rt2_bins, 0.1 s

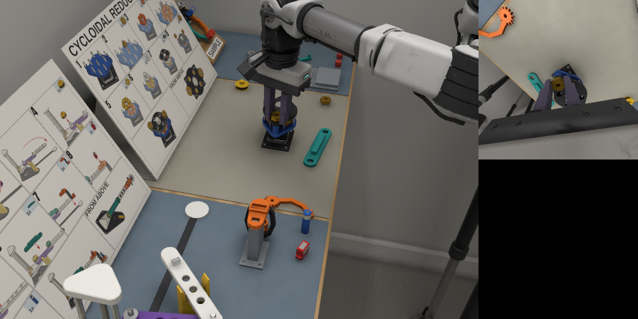R 604 148 95, -1 -1 -100, 96 -28 -1, 23. Camera 399 1013 697, 24 -74 -63, -95 -32 2

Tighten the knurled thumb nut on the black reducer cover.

0 128 128 128 128 128 105 255
